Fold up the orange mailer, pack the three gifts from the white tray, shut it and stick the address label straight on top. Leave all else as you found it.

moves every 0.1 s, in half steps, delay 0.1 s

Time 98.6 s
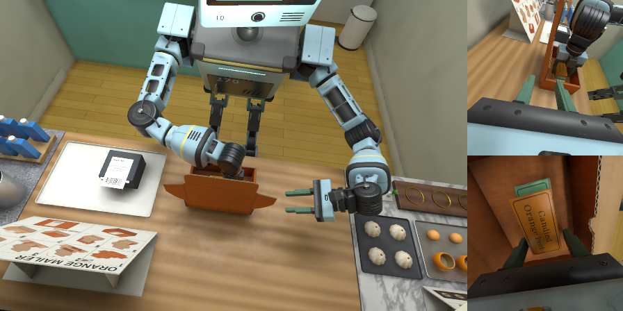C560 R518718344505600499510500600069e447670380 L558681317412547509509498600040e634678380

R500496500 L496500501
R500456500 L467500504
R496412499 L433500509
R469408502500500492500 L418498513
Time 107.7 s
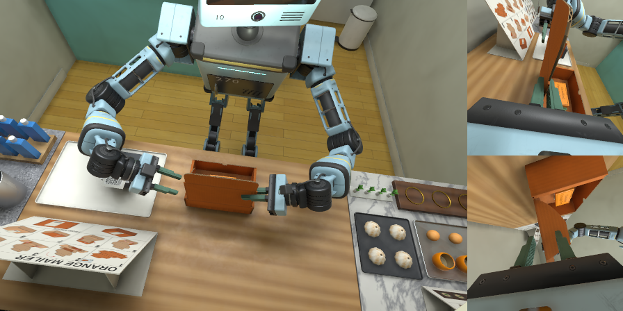C560 R475682330587548490512498599039e404677406 L525682323408538511512500599007e619685376

R495442538504498550500 L508508537459500506500
R505448537505500551500 L505512537459502506500
R526460533506500550500 L504516535459502506500e538522533
R546470530505498545500 L505518534459502506500
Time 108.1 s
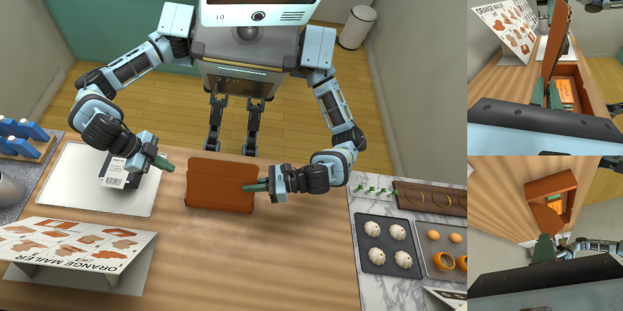C560 R473671338565575492512500599000e403662404 L526684330407536500511529595007e627690382

R568486526505498540500e550446454 L507522533460502505500
R580498522505500537500e564450449 L505524531460502505500
R586506520504500535500e573458449 L505526528460502505500
R587506521504500533500e584462449 L504526524466502505500
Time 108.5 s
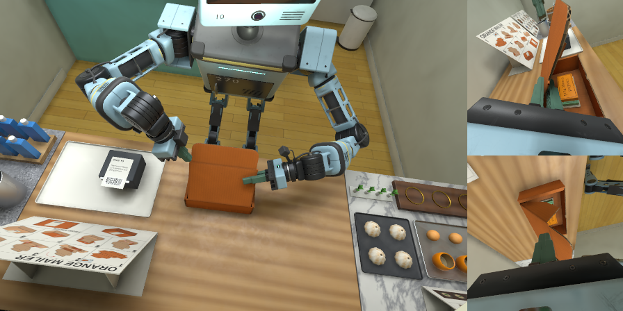C560 R484667344541591495512500599000e414650394 L526687337406532490510555583007e635695390

R586502520504500533500e588460456 L504518513482500504500
R585504518504498533500e597444462 L503510503
R586506520504498533500e601434475
R573504518502500528500e595432486
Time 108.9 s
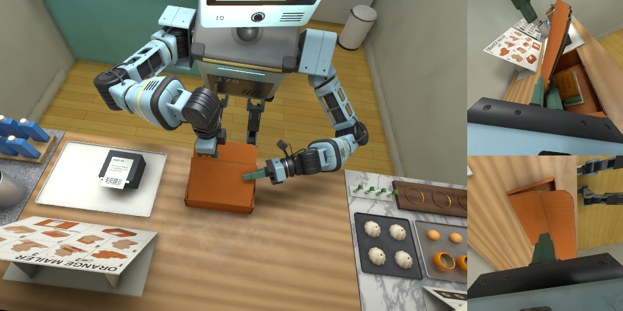C560 R505668349513599499512500599000e434640384 L527690341405526484508572569007e637698395

R541504510501500516500e552460496 L501506499
hold
R499500499501500499500 L500506497
hold
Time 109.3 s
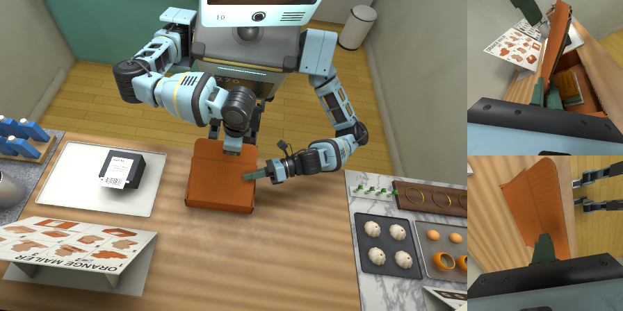C560 R516669352500600499512501599000e446630382 L527690341405526484508572569007e637698395

R501500499500500500500
R500502506
R498512530500496500500
R498524549500492500500
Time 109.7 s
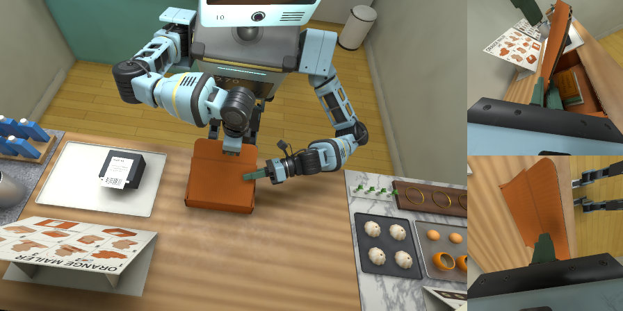C560 R515669352500600500512500599000e446631382 L527690341405526484508572569007e637698395

R499536548
R502544534
R501550524
R501552516
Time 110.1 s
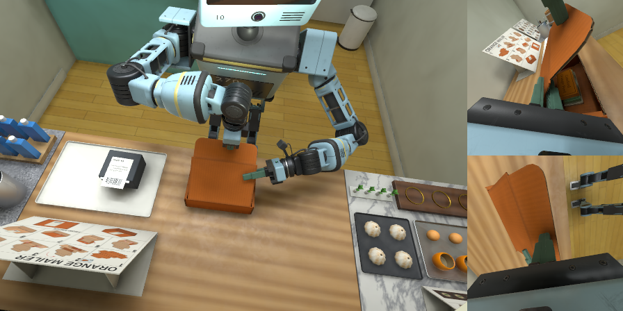C560 R515676361500600499509501600000e442634382 L527691342405526485509572569007e637699396

R500550506
R500548497500498500500 L500502494503498500500
R499556496490498501500 L501506499496498501500
R500562494483500503500 L501510504487498504500
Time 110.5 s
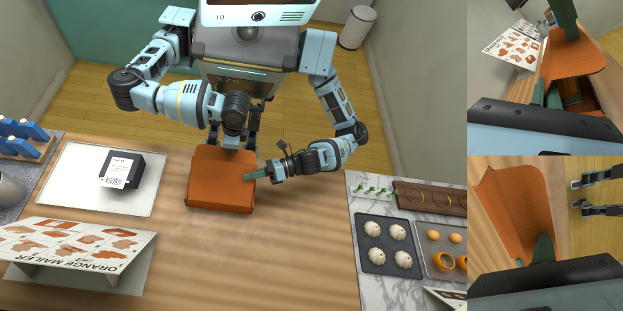C560 R516685362500600498508502600000e441639382 L527691342405527485510573568007e637699396

R499564490477500503500 L501514507482498504500
R497562486477500503500 L501516510477498505500
R497558483479500501500e499516499 L500520511474500505500
R499546487483500503500 L501522513473500504500
